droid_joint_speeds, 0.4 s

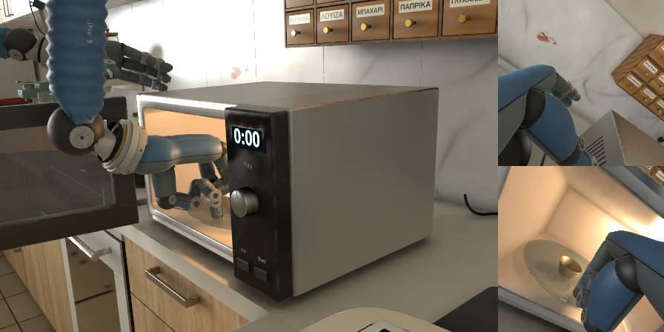R joints 128 -7 21 129 26 67 -11, 644 -111 19, 42 -1 -91, 91 -5 42, 0, tips 37 70 129, 32 77 198, 11 70 120, -18 64 107. L joints 125 78 50 120 51 13 -58, 704 297 278, 33 -87 -36, -93 -36 3, 154, tips 26 17 196, 37 -167 199, 7 -168 200, -22 -169 194. Torso joints 329. Camera 177 -857 315, 58 78 -23, 80 -60 -5

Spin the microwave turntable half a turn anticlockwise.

[0.00, 0.04, -0.06, -0.03, 0.06, -0.03, 0.01, 1.00, 0.000, 0.000, 0.000, 0.001, -0.002, -0.001, 0.000, 0.000, 0.000, 0.000, 0.000, 0.000, 0.00, 0.00, -0.01, 0.00, 0.01, 0.00, -0.01, 0.00, 0.000, 0.000, 0.000, 0.000, 0.000, 0.000, 0.000, 0.000, 0.000, 0.000, 0.000, 0.000, 0.000]
